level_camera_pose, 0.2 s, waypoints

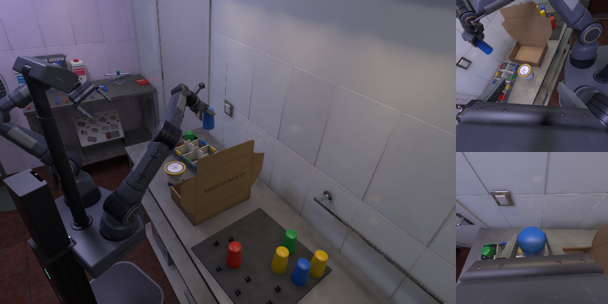R -60 685 1362, 59 64 48, 63 0 -77, 53. L -558 612 1198, 74 66 -16, -51 40 -76, 110. Base. Camera 1982, 3 57 82, 100 -6 0
R485671591559564548563500423053 L361653550574566484449540424110 B500500500

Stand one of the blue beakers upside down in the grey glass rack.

R479680600554565554571500430050
